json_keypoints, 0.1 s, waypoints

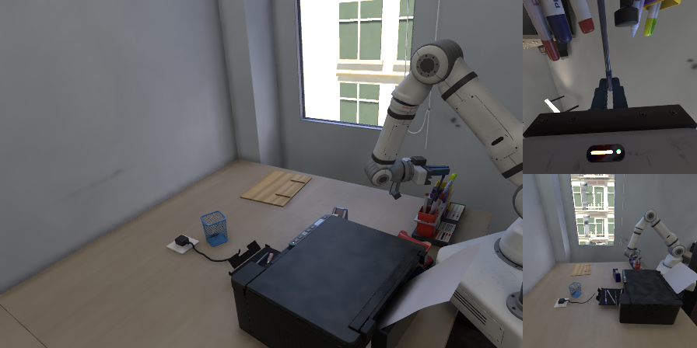R 417 -17 218, -10 -99 -14, 99 -10 1, 8. Base. Camera -523 786 785, 88 -19 -43, -26 -96 -9
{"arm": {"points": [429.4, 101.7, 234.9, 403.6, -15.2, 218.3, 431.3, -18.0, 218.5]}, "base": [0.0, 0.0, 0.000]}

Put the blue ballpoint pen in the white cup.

{"arm": {"points": [430.1, 105.4, 196.8, 408.1, -11.8, 179.9, 428.0, -13.9, 180.1]}, "base": [0.0, 0.1, -0.001]}
